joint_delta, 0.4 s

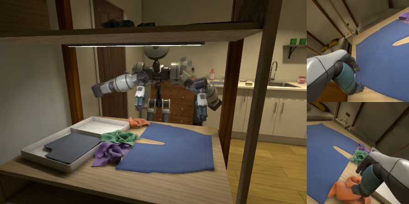R joints 102 38 -67 127 45 -106 81, 656 -62 975, 1 0 -100, 99 -14 1, 44, tips 22 26 153, 30 90 155, 6 90 154. L joints 67 48 -16 112 41 -96 34, 745 377 951, -1 0 -100, -99 -15 1, 44, tips 22 -26 153, 30 -89 154, 6 -90 154. Torso joints 378. Base. Camera 1919 200 1383, -95 -12 -27, -13 99 0

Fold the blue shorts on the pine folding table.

R470462461504456527495501t500499500i500500500m500500500 L479495494462469543497499t500501500i500500500m500500500 B500500500
